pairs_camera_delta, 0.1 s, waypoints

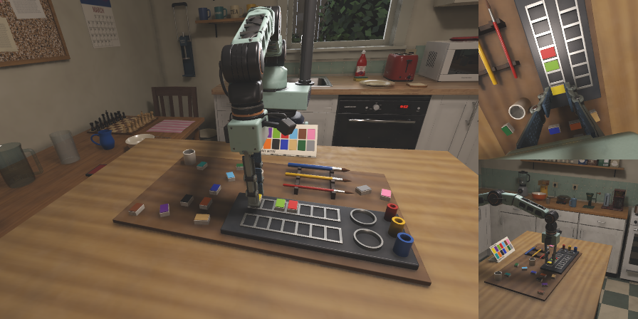R 38 75 565, 11 89 44, -29 45 -84, 31. Base. Camera 383, -4 -89 -45

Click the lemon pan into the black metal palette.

position x=+1 y=+10 z=+5 rotation rx=-0.1 ry=+0.0 rz=+0.0 grip=-31 | base forward=-1 left=+0 turn_left=+0.0
